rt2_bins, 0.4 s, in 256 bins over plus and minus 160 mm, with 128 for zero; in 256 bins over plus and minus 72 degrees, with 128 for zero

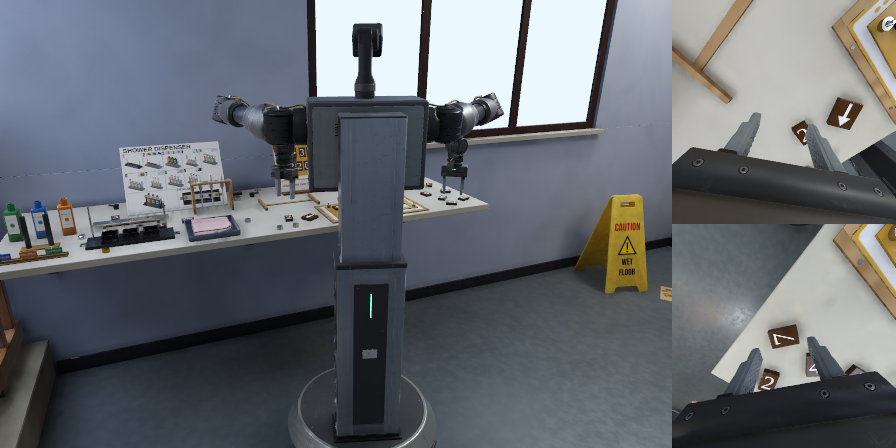R 577 -468 60, 0 0 -100, 31 95 0, 63. L 494 272 87, 0 0 -100, -63 -78 0, 63. Base. Camera -1429 185 646, 94 -6 -34, -7 -100 -1

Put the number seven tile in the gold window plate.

0 128 128 128 128 128 128 109 115 212 131 128 128 155 110 128 128 128
